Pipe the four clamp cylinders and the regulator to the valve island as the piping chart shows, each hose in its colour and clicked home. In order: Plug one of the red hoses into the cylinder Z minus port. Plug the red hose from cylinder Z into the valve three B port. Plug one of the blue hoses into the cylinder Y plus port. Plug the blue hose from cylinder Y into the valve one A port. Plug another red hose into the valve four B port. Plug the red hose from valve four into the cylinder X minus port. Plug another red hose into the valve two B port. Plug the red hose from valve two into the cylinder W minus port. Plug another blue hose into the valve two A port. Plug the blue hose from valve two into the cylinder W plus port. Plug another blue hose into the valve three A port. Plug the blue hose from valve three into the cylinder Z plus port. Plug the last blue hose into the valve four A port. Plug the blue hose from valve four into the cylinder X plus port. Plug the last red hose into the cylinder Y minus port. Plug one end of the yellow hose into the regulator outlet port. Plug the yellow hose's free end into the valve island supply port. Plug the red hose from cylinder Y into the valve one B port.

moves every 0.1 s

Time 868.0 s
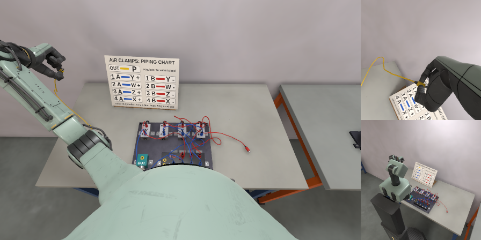C556 R381605384525592530461481590001t522541628i525567630m508554576r487551567e435612299 E500556

R499452501509480491500
R500452501509481492500t503510497
R500452501508482494500
R500453500507486495500
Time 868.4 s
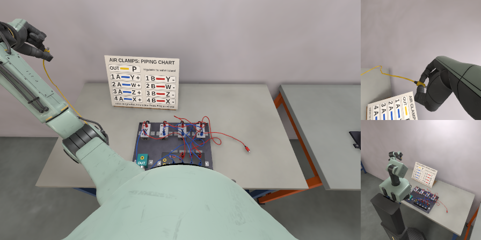C556 R381586386524585547437477574000t523541628i525567630m508554576r487551567e434607302 E500556

R501453500506490497500
R500455500504494498500
R500457500503496499500
R500460500501497500500
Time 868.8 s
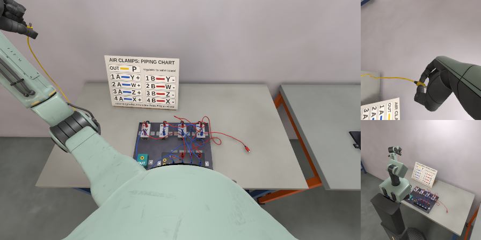C556 R381564386521580556428474564000t523541628i525567630m508554576r487551567e430596306 E500556

R502463502500498500500
R507464505
R512467507500501500500
R514470508500502501500
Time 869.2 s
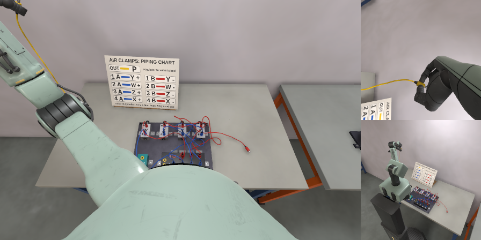C556 R384548388521580556427474564000t523541628i525567630m508554576r487551567e429583310 E500556

R514473508500502501500
R513477508500502500500
R513482507500502500500
R512491504501502500500
